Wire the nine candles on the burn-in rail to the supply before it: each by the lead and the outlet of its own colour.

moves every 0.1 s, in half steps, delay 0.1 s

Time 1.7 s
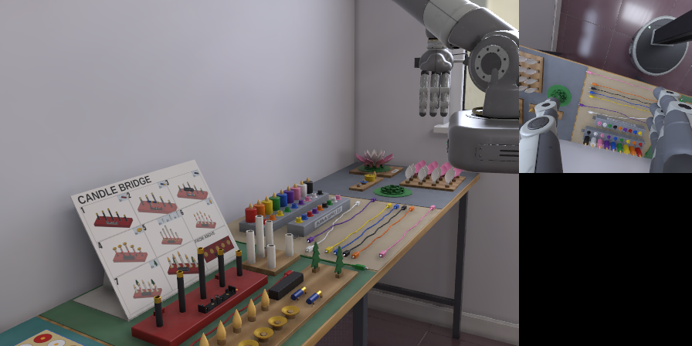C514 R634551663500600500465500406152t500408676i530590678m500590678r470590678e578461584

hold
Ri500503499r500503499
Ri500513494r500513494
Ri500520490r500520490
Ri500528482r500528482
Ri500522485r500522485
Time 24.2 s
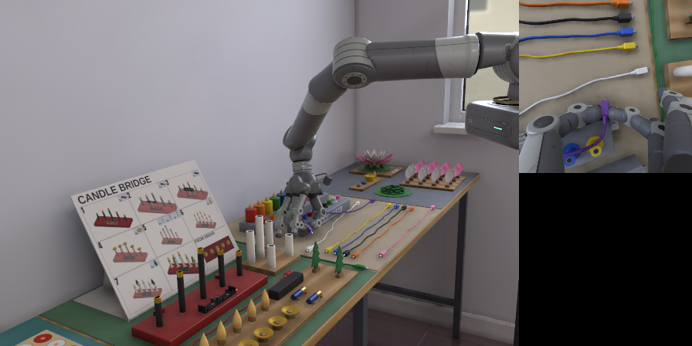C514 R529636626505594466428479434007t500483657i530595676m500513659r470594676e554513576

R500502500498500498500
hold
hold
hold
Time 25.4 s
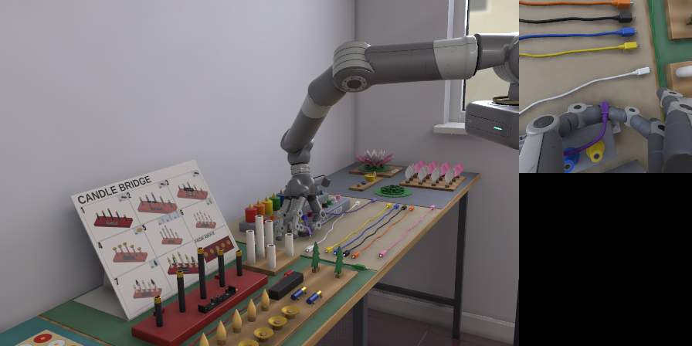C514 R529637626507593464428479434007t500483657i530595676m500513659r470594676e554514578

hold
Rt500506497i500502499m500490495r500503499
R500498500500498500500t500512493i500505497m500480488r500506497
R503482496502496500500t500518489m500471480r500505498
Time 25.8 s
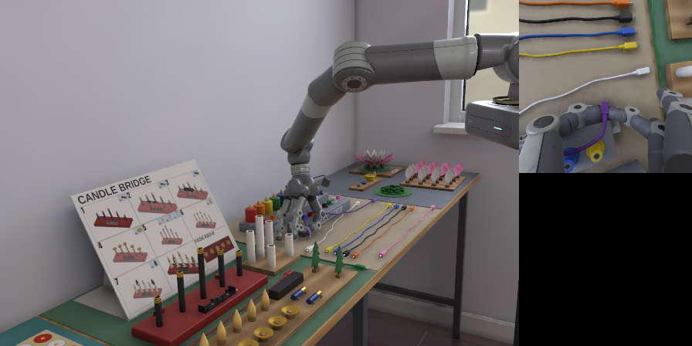C514 R529637626507593464428479434007t500483657i530595676m500513659r470595676e554514578

R505462493506488503500t500519488i500501499m500471479r500501500
R503436492512470510500t500519488i500498501m500470479r500498501
R503420496518452515500i500496502r500496502e494448418
R505418505519442517500t500519488e498454416
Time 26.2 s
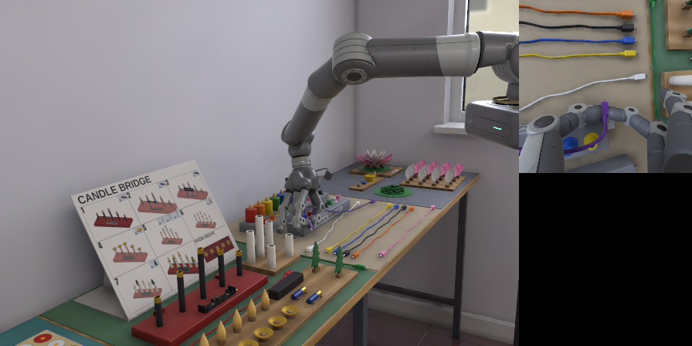C514 R529629626507595469437480425005t500484657i530598674m500512659r470598675e553508571

R507428517519440519500t500520488
R512448539516440523500
R514468559512440524500
R517484578510440526500
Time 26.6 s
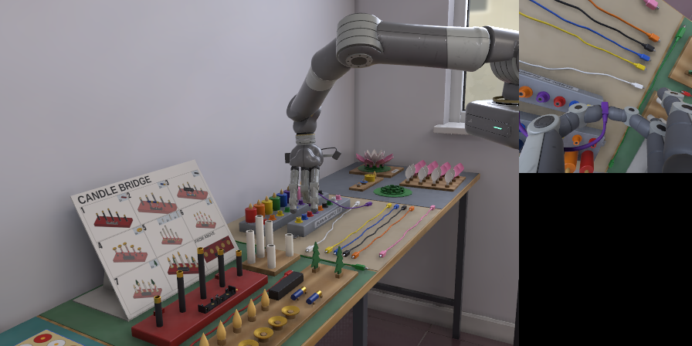C514 R531614630501599485480486403005t500484657i530596676m500512659r470596676e554499557

R519496589505440529500e501508563
R521500593501438529500e504518586
R519504589499440528500
R515522565498456522500
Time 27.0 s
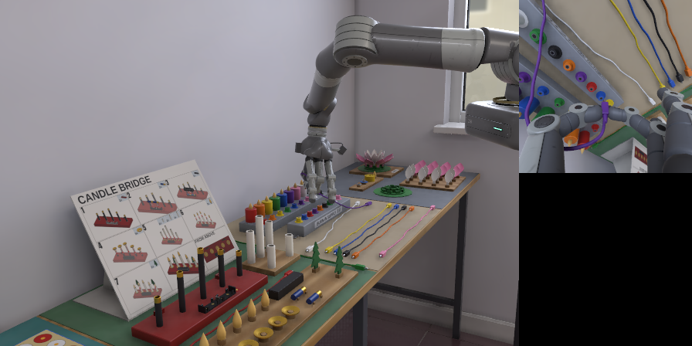C514 R535612649487598486528491405005t500484657i530596676m500512659r470595676e554500570

R509540540500474514500
R503542517501488506500
R502534502500496502500
R500518500
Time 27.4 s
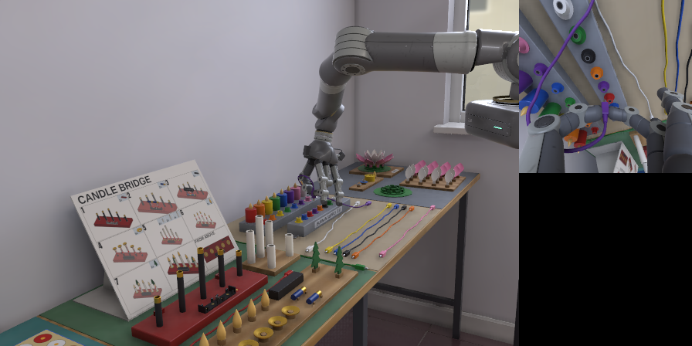C514 R537619659479596481551494414005t500484657i530596676m500512659r470595676e556506585

R502506500
hold
hold
hold
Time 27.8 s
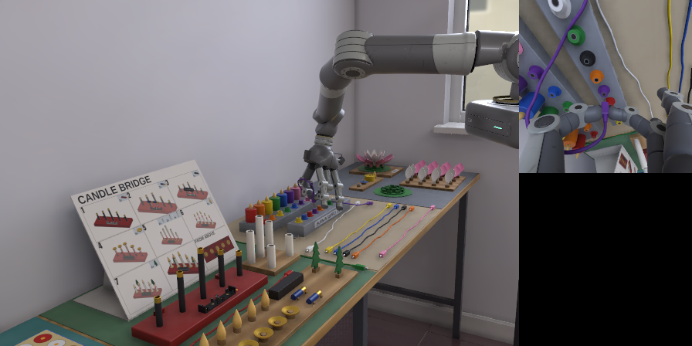C514 R537621659479596481552494415005t500484657i530596676m500513659r470595676e556507586

hold
hold
R500502500500500502500
R502506502
R505508505502500502500
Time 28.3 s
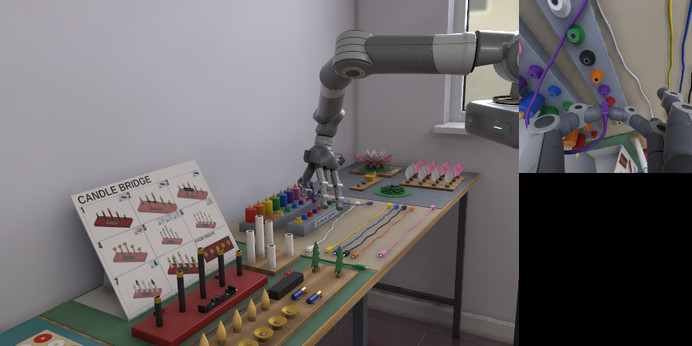C514 R537622659478596481552495414005t500484657i530596676m500513659r470595676e556507586

R504510503
R500510500500502502500
R500510500
R502510500
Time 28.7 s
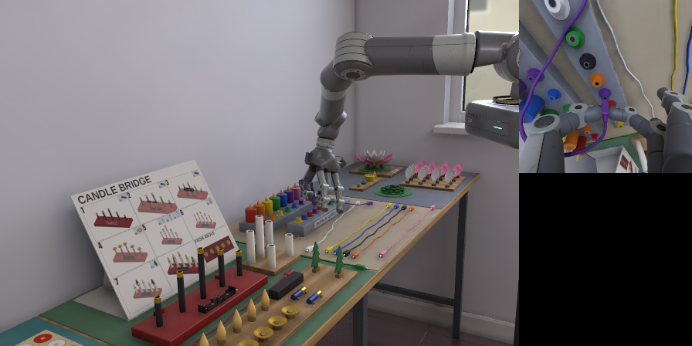C514 R537624659477596481551496414005t500484657i530596676m500513659r470595676e557508586

R500510498
R500512500
R500514500
R500514500
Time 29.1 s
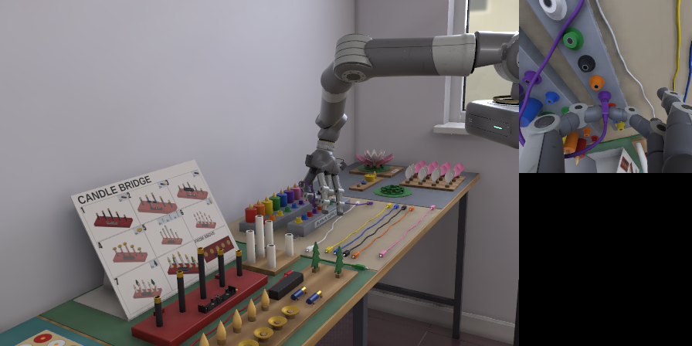C514 R538626659477596481551496414005t500484657i530596676m500513659r470595676e557510587

R500516500
R500520500
R500520500
hold
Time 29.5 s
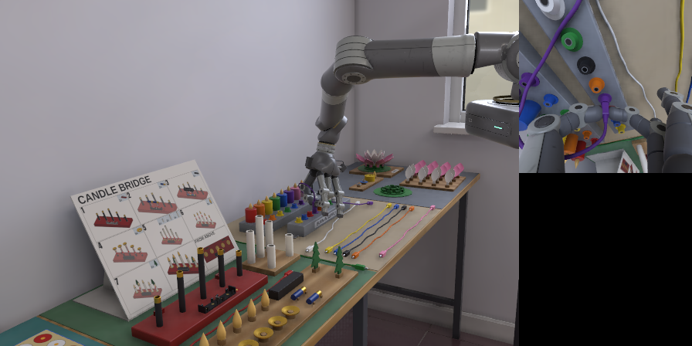C514 R538627659477596482551496414005t500484657i530596676m500513659r470595676e557511587

hold
R500518500
R500520500
R500522498
R500524498
R500524498
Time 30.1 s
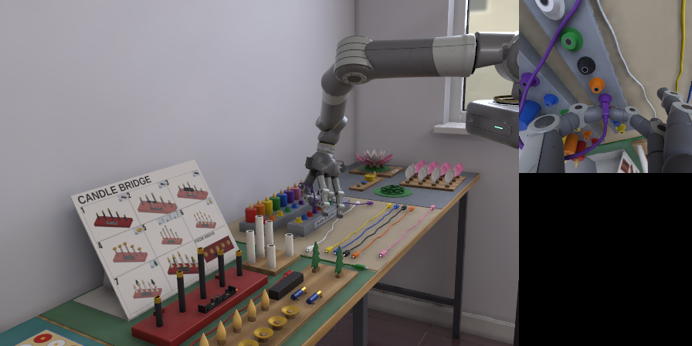C514 R538627660477596482551496414006t500485656i530596676m500514659r470595676e557511588

R500524498
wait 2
R500512498t500510495m500482491
R500502500t500500501m500499500
R500500500t500498500m500501500
Rt500497500m500502500
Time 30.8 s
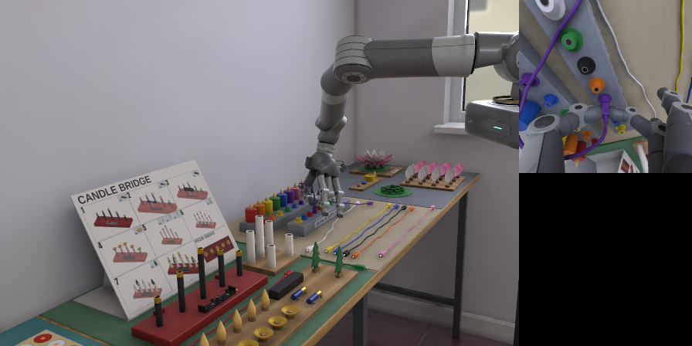C514 R538627660477596482551496414007t500484657i530596676m500514659r470595676e557511587

Rt500496500m500503500
hold
Rt500497500
R500496500i500511494m500502500r500511494
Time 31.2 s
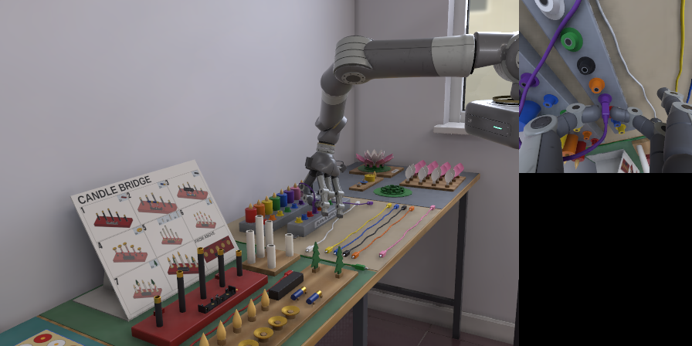C514 R538627659477596481551496414014t500480657i530596676m500517659r470595676e557511587

R502480500i500519489m500502501r500518490
R504460503t500499501i500520488r500523486e498480489
R507436505504498499500t500499501i500518488m500502501r500518488
R509416508513500498500t500499501i500511492r500512491
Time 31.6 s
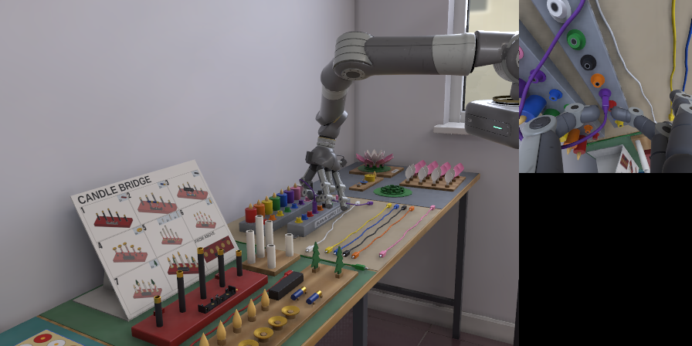C514 R538621660477596482551496414017t500479657i530614666m500519660r470615665e557508586

R512402510531500497500i500508494r500506494
R524402516543500495500i500504496
R551432537532498493500r500504496e493492444
R580472564512494490500r500505496e502512525
